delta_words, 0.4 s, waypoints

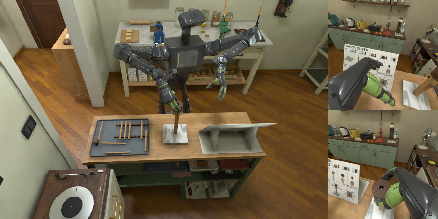R 102 860 869, 57 82 2, 2 0 -100, 52, tips 15 12 124, 24 79 125, 6 79 125, -11 43 56, -22 41 51. L 340 858 982, -54 76 -36, -54 1 84, 96, tips 15 12 123, 21 -106 124, 4 -106 125, -13 -107 122, -28 -104 102. Base. Camera 1999, 2 72 69, 100 -2 0

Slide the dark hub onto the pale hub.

R down 10 ccw 1 close 14t503532493i499484497m499484496r500500500l501499501 L right 0m500500500 B500500500
